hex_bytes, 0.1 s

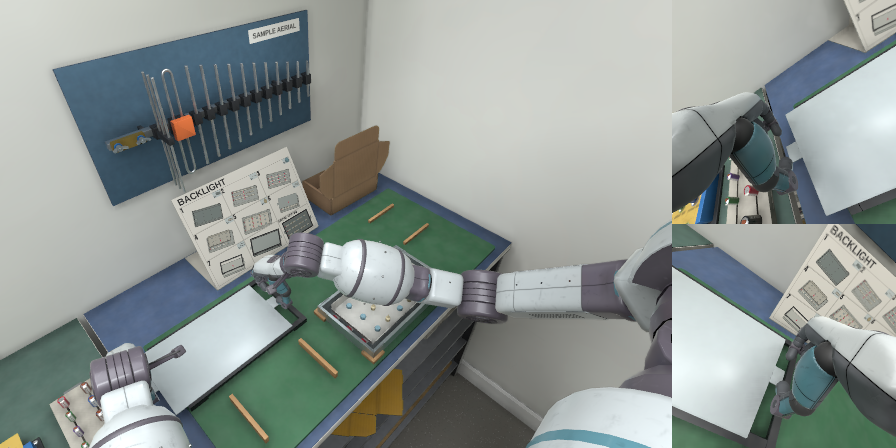R -162 882 717, 0 100 -1, -71 0 70, 27, tips 24 25 133, 25 90 136, 8 55 93. L -426 883 458, 0 100 0, 71 0 -71, 27, tips 24 -25 133, 25 -91 135, 8 -54 93. Base. Camera 1783, 1 65 76, 100 -1 0

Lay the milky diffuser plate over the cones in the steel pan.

7F280483E800800800C4F80080080080080080080080080081280D841800800800C5C800800800800800800800800800800800800
